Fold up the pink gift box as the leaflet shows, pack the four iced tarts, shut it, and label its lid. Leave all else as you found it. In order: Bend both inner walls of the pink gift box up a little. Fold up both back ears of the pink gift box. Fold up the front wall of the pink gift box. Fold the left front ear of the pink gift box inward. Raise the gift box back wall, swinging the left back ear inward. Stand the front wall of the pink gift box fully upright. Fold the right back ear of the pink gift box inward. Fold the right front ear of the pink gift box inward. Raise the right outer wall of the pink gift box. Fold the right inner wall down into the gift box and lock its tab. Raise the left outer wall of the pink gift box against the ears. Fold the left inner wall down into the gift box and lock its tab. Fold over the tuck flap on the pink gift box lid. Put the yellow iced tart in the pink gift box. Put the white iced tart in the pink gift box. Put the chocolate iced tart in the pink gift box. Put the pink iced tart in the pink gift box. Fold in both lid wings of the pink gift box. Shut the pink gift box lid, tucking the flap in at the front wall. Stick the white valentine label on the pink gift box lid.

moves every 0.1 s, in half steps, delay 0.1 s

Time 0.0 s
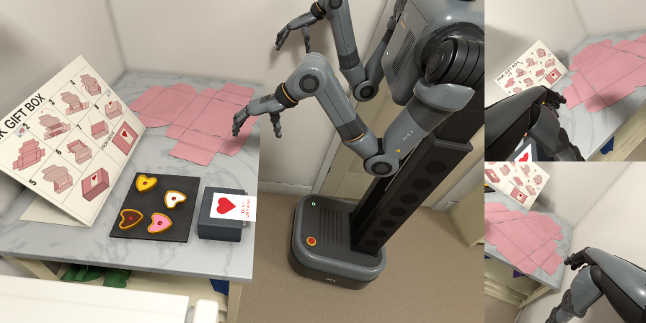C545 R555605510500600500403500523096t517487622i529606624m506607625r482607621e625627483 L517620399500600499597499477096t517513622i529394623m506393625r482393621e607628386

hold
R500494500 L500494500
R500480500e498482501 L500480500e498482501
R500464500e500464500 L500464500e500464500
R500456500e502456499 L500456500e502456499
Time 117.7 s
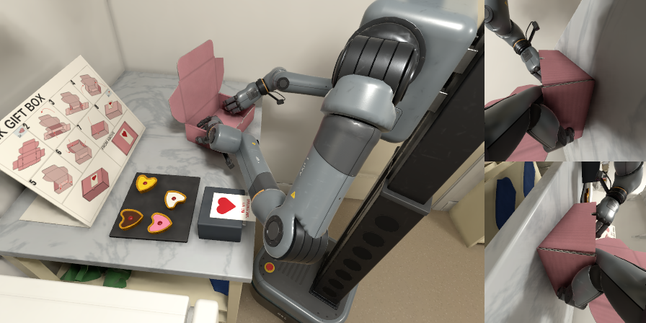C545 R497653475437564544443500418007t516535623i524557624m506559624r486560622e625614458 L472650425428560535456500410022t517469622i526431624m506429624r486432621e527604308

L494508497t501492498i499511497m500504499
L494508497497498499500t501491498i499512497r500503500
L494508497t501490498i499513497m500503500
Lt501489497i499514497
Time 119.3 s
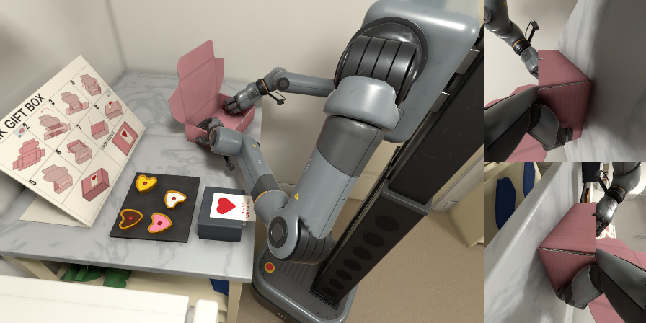C545 R497653475437564544443500418007t516535623i524557624m506559624r486560622e625614458 L472652425427559536457502410018t515468622i525432625m506436623r486438621e528604308

R499528498 L489548492t503492498i499508498m500499500
Lt503493498
L489546492i499507499
Lt503494498
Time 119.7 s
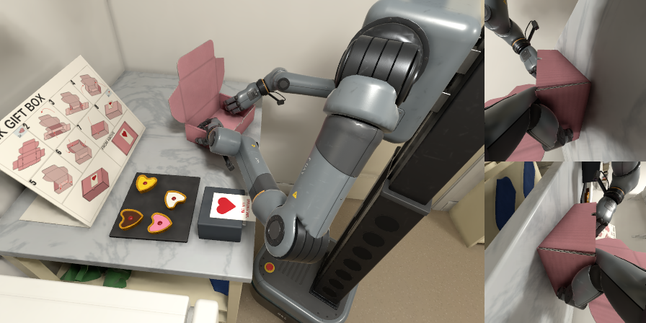C545 R497653475437564544443500418007t516535623i524557624m506559624r486560622e624614457 L472652425429561536456502410020t514469622i525432625m506434623r486438621e526604309

L489544492t503494499
hold
hold
L489518492t504490498i499509498m500501500
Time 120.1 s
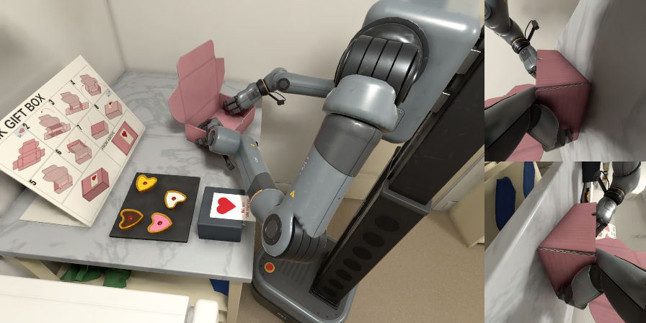C545 R497653475437564544442500418007t516535623i524557624m506559624r486560622e625614457 L472653425430562535456502410021t514470623i525431625m506434623r486438621e525604309

L489498492t505481494i499515496m500504499
L489496497t505472489i498521493m500507498
L492498498
R499526503 Lt503473489i498523493m500508498r500501500
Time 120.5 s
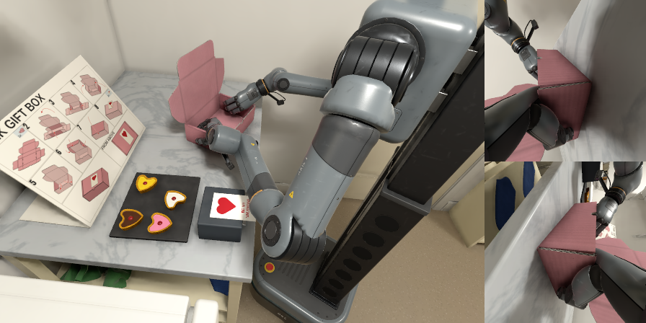C545 R497653475437564544442500418007t516535623i524558624m506559624r486560622e625614457 L472652425429562534457500410018t516467622i526431625m506435624r486438621e526604308

Lr500502500
Lm500508497
hold
Lr500505498
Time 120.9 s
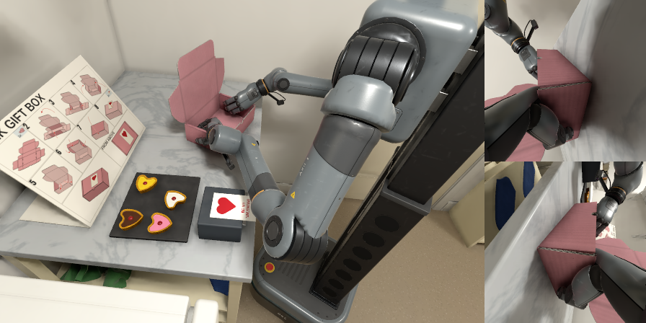C545 R497653475437564544442500418007t516535623i524558624m506559624r486560622e625614457 L472652424428561534457500410016t516466623i525432625m506435624r486439621e526604308

hold
hold
L492512502t502480492i499516495m500505499r500503499
L492524502t501484494i499514496m500503499r500502499
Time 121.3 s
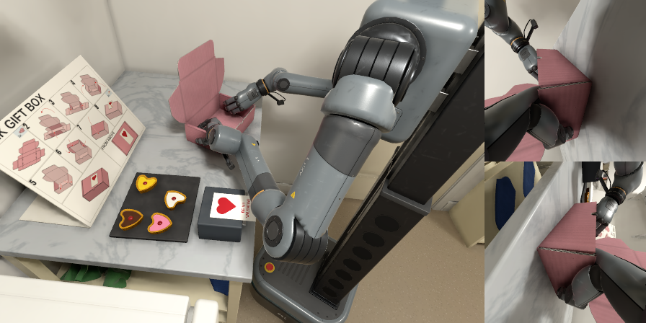C545 R497653475437563544442500418007t516535623i524558624m506559624r486560622e625614457 L472652424428561533457499410014t516466623i525434625m506436623r486440621e526604308

L493532499t500487495i499512496
L493542499t502488496i499510497m500501500
L492542498t503489497r500501500
R497526502 L491542496t503489497i499508498
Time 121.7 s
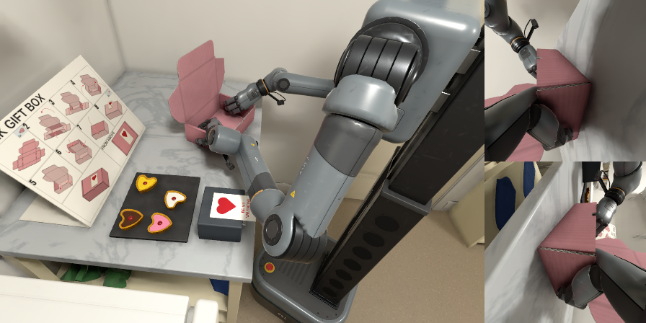C545 R497653475437564545442500418007t517535623i524558624m506559624r486560622e625614457 L472653425429562534457501410016t515468623i525435625m506437623r486441620e526604309

L491542496t503490498i499507498
R497528502 Lt503491498m500499500
hold
hold
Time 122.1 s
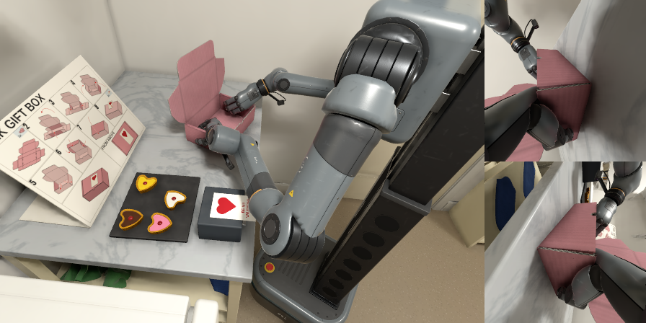C545 R497653475437564545442500418007t517535623i524558624m506559624r486560622e625614457 L472653425430563534457501410017t514469623i525435625m506436624r486441621e524603309

L491516496t504483495i499511497m500503499
L491496496t505473489i499517494m500506498r500502499
L492494498t505472488i498518493r500503499
L493494499t504472488i498521493m500507498r500504499
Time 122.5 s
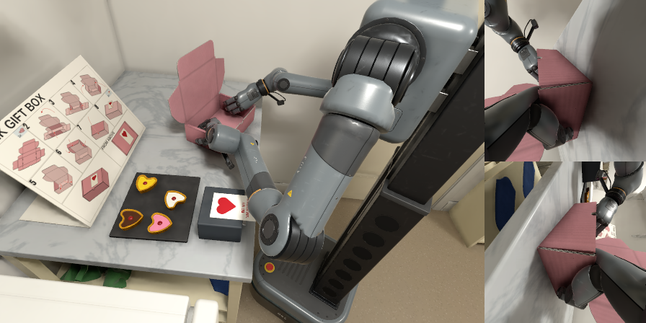C545 R497653475437564544442500418007t516535623i524558624m506559624r486560622e625614456 L472652424430563533457499410014t516466622i525434625m506437623r486440621e524603308

R497526504
R497526504
Li499518493r500505498
L493502499
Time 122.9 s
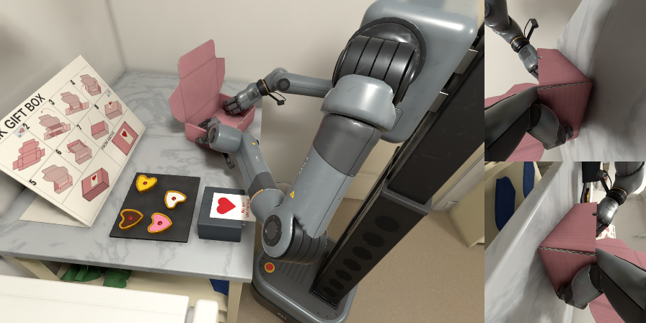C545 R497653475437563544442500418007t516535623i524558624m506559624r486560622e625614456 L472651424429562533458499409012t516466622i525437625m506438624r486441621e526603308

R497526504
hold
hold
L492514502t502479492i499513495m500504498r500503499
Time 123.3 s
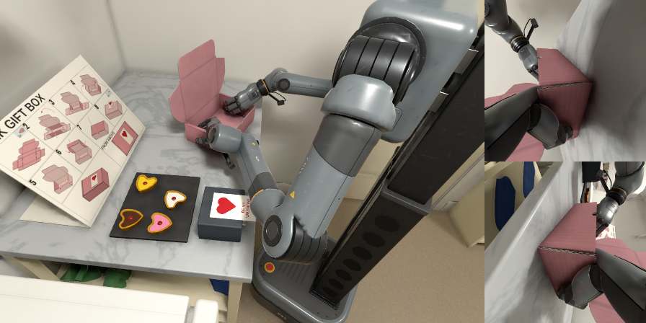C545 R497653475436563545442500418007t516535623i524558624m506559624r486560622e625614456 L472652424428562532458499409011t516465622i525437624m506438623r486441621e526603308

L492526502t501484494i499511496m500502499
L494534501t501487495i499509497m500501499r500502499
L493542499t502488496i499508498r500501500
L494544497t503489497i499506498m500499500
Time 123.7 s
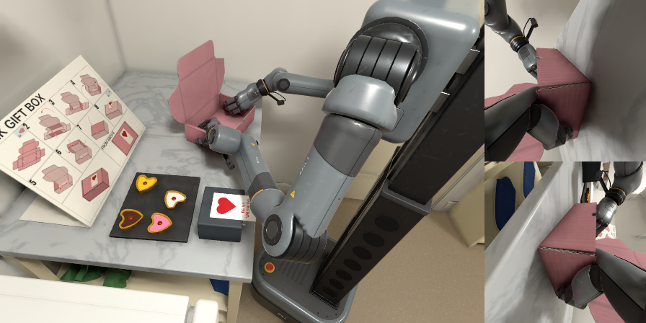C545 R497653475437563545442500418007t517535623i524558624m506559624r486560622e625614457 L471653425429562533458500409012t515467622i525438624m506439623r486442620e526604309

Lt503490498
R496528505 L492544498t503491498i500505499
hold
Lt503491498i500504499
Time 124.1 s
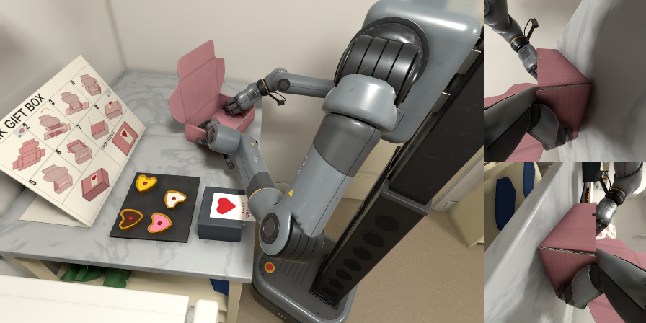C545 R497653475437563545442500418007t517535623i524558624m506559624r486560622e625614457 L472653425430564533457500410014t515468623i525438624m506438623r486442621e524603309

hold
R495528503 L491538496t503489497i500506498
L491516496t505479493i499511496m500503499r500502499
L491492496t506471488i499516494m500506498r500504499
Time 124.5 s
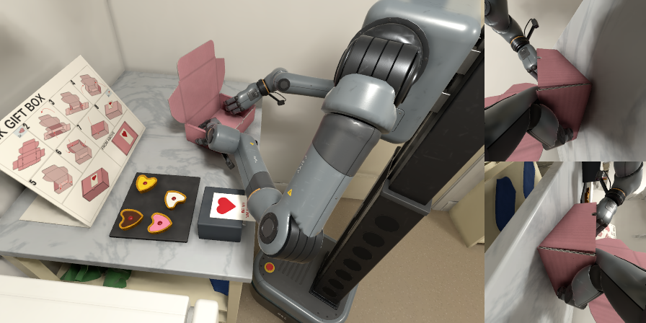C545 R497653475437564545442500418007t517535623i524558624m506559624r486560622e625614456 L472653425430564533457500410013t514468623i525438624m506438623r486442621e523603308

L491490500t506471488
R497526504 L492492502t504471487i499518493m500506498
R497524504 Lm500506498r500505498
L494498501t504472488
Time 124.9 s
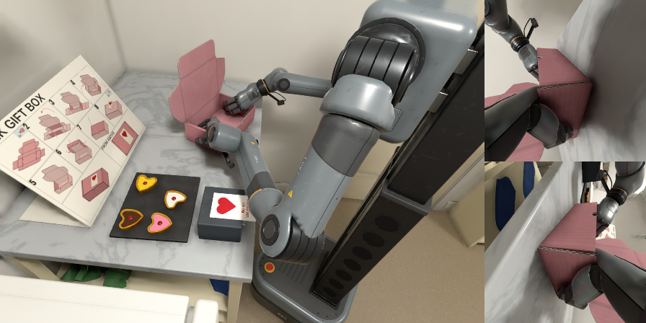C545 R497653475437563545442500418006t516536623i524558624m506559624r486560622e625614456 L471651424429563532458498409010t516465623i525439624m506439623r486441621e525603308

hold
hold
hold
L494512501
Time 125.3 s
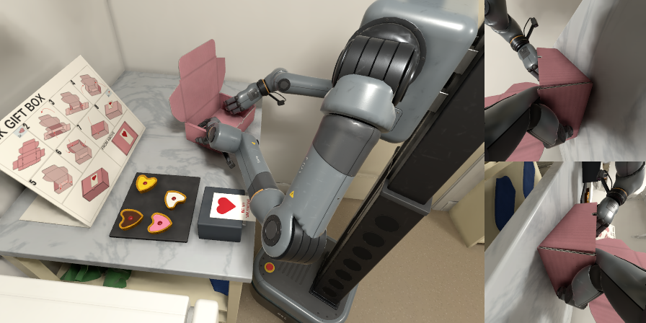C545 R497653475436563545442500418007t516536623i524558624m506559624r486560622e626614456 L471651424428562532458498409008t516465623i525440624m506440623r486442621e526603308

L494526501t502479492i499512496m500503499
L494532501t501484494i499509497m500502500r500504499
L494542501t503486495i499507498m500501500r500502499
L495544498t503488496i500505498m500499500
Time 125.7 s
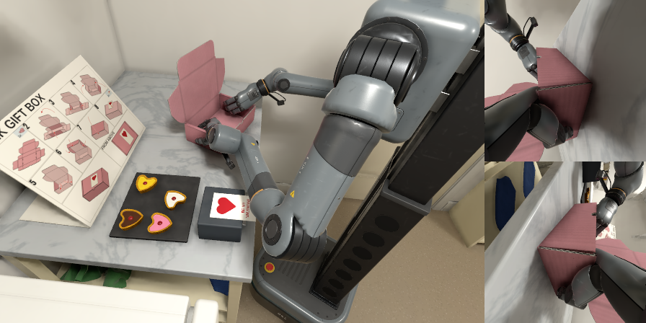C545 R497653475437563545442500418007t517535623i524558624m506559624r486560622e625614456 L471652424429563532458499409009t515466623i525441624m506441623r486442621e526604309

R495526503 L494544497t503489497i500504499r500501500
Lt503490497i500503499
R495528503 Lt503491497
L492542498t503492498i500502499m500499501
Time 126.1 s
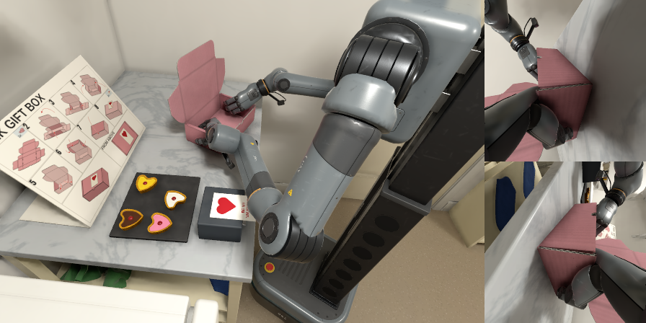C545 R497653475437563545442500418007t517535623i524558624m506559624r486560622e625614457 L472653425430564532458500409010t515467623i525441624m506440623r486442621e524603309

hold
L491538496t503489497i500503499
L491516496t504479493i499509497m500503499r500503499
L492494498t506470487i499514494m500507497r500504498
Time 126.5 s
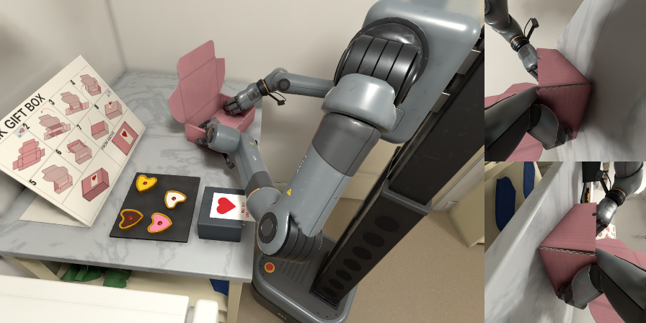C545 R498653475437564545442500418007t517535623i524558624m506559624r486560622e625614456 L472653424431564532457499409011t514467623i525441624m506439624r486442621e523603308

L491492500i499515494
R497526504 L493492504t505471487i499517493r500505498
L495496503i499515494
R496524505 L496498500
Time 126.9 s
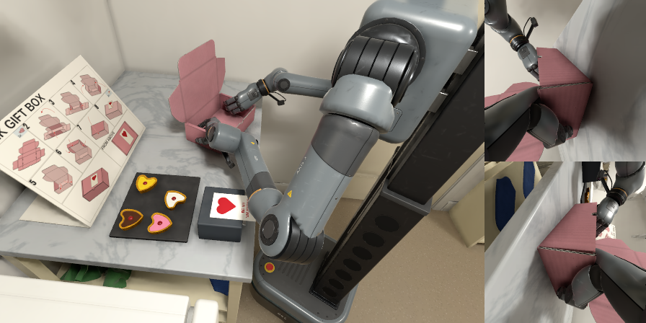C545 R497653475437563545442500418007t516535623i524558624m506559624r486560622e625614456 L471652424429563531458498409005t516464622i524443623m506442623r486442621e525603308

Li499513495
Lt503473488
hold
L495500503r500506498
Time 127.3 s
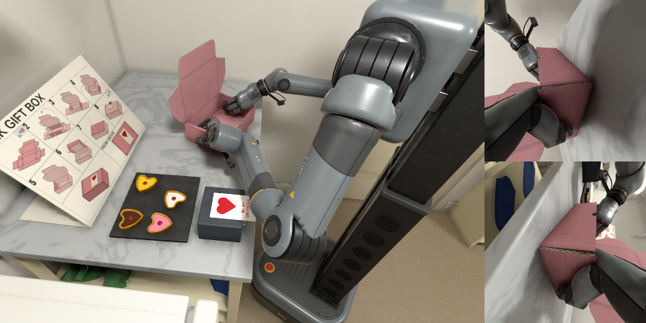C545 R497653475436563545442500418007t516535623i524558624m506559624r486560622e626614456 L471651424428562531459498409004t516464622i524444623m506442623r486442621e526603308

R496526505 L495502503t502475489i499511495m500503499r500505498
L495512503t501481493i499507497m500501500
L495526503t500485494i500505498m500500501r500504498
L495534503t500488496i500503499m500499501r500503499
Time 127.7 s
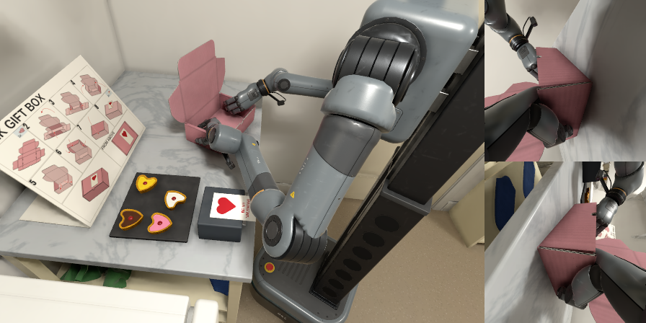C545 R497653475437563545442500418007t517535623i524558624m506559624r486560622e626614456 L471652424428562532459499409005t516464623i524444623m506442623r487443621e526604308

L496542500t503489496m500499500r500501500
L495544498t503490497i500501500
R496526505 L493542499t504491498m500499500
L493542499t504491498
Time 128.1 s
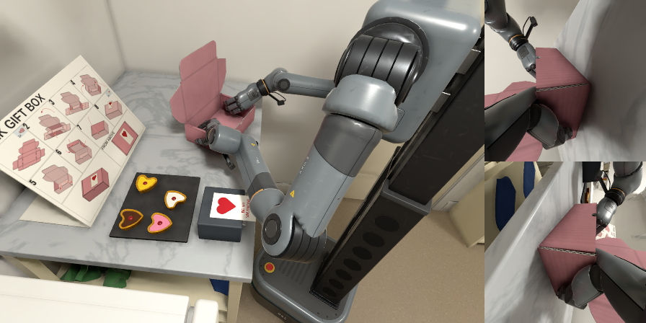C545 R497653475437563545442500418007t517535623i524558624m506559624r486560622e625614457 L471653424429563532459499409007t514466623i524444623m506441623r487443621e525604309

Lt504491498i500499500
Lt504491498m500499500
Lr500501500
L492538498t504489497i500501500
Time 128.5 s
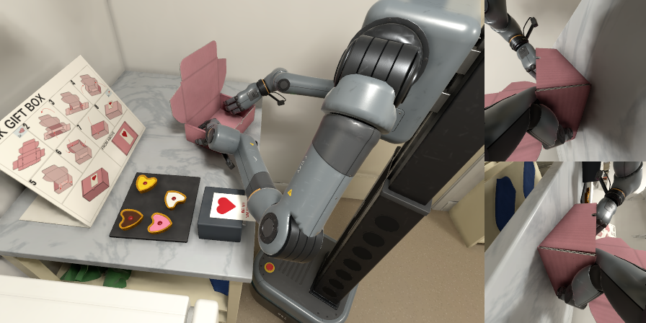C545 R497653475437563545442500418007t517535623i524558624m506559624r486560622e625614456 L472653424430564532458499409009t514467623i524444623m506440623r487443621e524603309

R495526503 L492534498505502509500t504484495i500504498m500502499r500502499
L492530498504500507500e534518504
L492522498504500507500t504486496i500502499m500501500e533516502
L495516498503500505500t503491498i500501500r500501500e525512500
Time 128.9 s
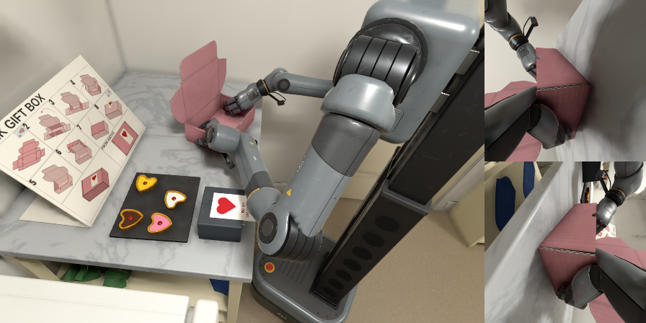C545 R497653475437563545442500419007t517535623i524558624m506559624r486560622e625614456 L472654424431565531459499409006t513466623i524445622m506442623r487444621e523603309

L495508498t501498499i500501500r500501500e517506497
L497498499502502503500t500501500i500501500m500499500r500501500e513502495
L497488499t500502500i500500499m500498500r500500499e510498492
L499476498t499500500i500501499m500499500r500501499e507492487
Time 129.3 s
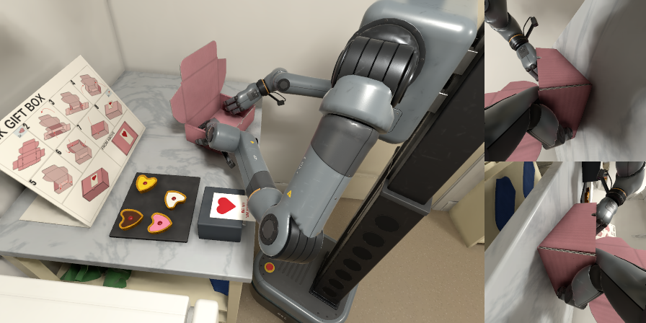C545 R497653475437564545442500418007t517535623i524558624m506559624r486560622e625615456 L472653424431566530459498409008t514467623i524443623m506441623r487443621e524604308

R497526504 L506462494505502504500t500501500i500500499m500499500r500500499e502484478
L513450490505504504500t500503500i500499500m500497500r500499500e500478470
L516438489503506505500t501509501i501490501m500491501r499488500e498474467
L517432490505506504500t502503500i501494501m500496500r499492500e496474468
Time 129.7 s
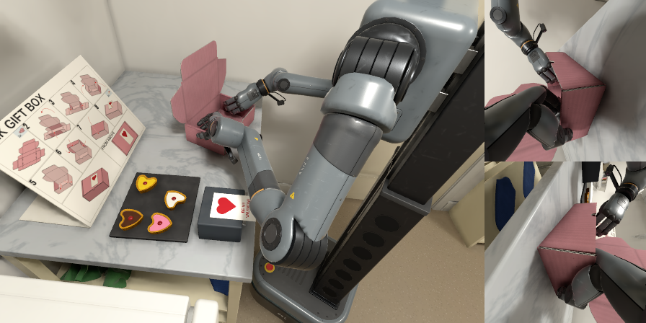C545 R497653475437564544442500418007t517535623i524558624m506559624r486560622e625614457 L474643422429563533457499410012t514469623i525441623m506438623r486441621e525601304

L510436497510500497500t502507500i501489501m500493501r499491500e499482478
L501444502514492488500t502502500i500496501m500498501r500497500e507492487
L496444505519486480500t501508501i501492501m500492501r499493500e515502494
L496446505521484477500t501503500i500498500m500497500r500497500e522510499
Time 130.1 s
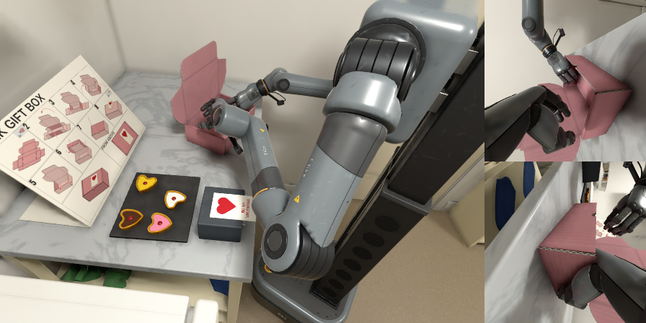C545 R497653474437564545442500418007t517535623i524558624m506559624r486560622e625614457 L476629421431563537459509409027t516475623i526431624m506431624r485431621e525596299

L494446506523482476500t501507500i501493500m500493500r499493500
L494448506523482476500t501501500i500499500m500499500r500499500
L495450507521482477500t500506500i501494500m500494500r499494500
L493450508520482475500t500502500i500498500m500498500r500498500
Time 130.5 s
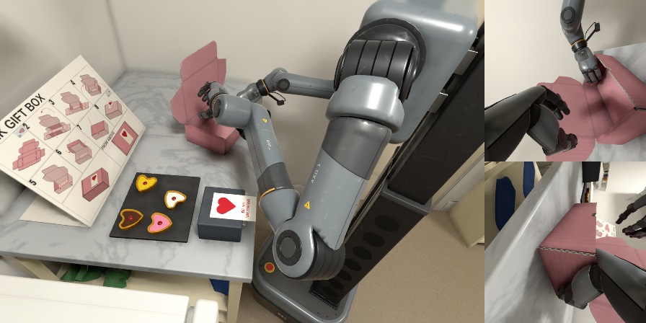C545 R497653474437563545442500418007t517535623i524558624m506559624r486560622e625614456 L477617421438568540475531408038t517481624i526426625m506426624r485426621e530599299

L493452508522482474500t500507500i501493500m500493500r499493500
L491454509523482476500t500502500i500498500m500499500r500499500
L491456509521482477500t500507500i501494500m500494500r499494500
L492458511521482477500t500502500i500498500m500498500r500499500
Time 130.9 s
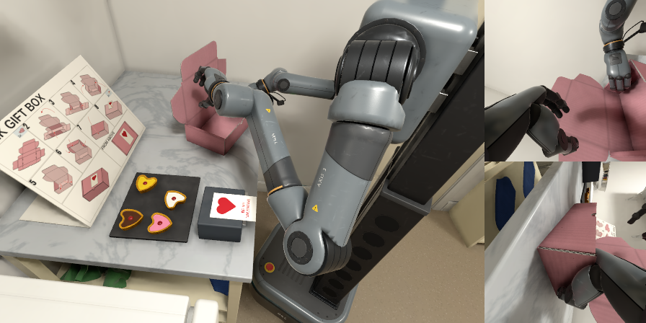C545 R497653474437563545442500418007t517535623i524558624m506559624r486560622e625614456 L476606423446572544494549413048t517485624i526421625m506421624r485421621e536604304

L492460511521482477500t500506500i501494500m500494500r499494500
L493464513521482477500t500501500i500498500m500498500r500498500
L492466514523482476500t500506500i501494500m500494500r499494500
L490470515523482476500t500502500i500499500m500498500r500498500
